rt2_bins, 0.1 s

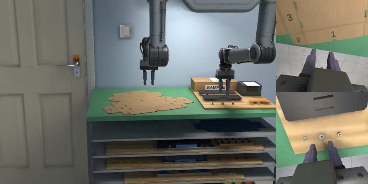R 402 -189 945, 0 0 -100, 0 -100 0, 30. L 340 249 1014, 0 0 -100, 0 -100 0, 30. Base. Camera -1481 428 1442, 96 -6 -25, -7 -100 0

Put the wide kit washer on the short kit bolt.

0 128 128 119 128 128 128 173 128 128 128 128 128 128 174 128 128 128
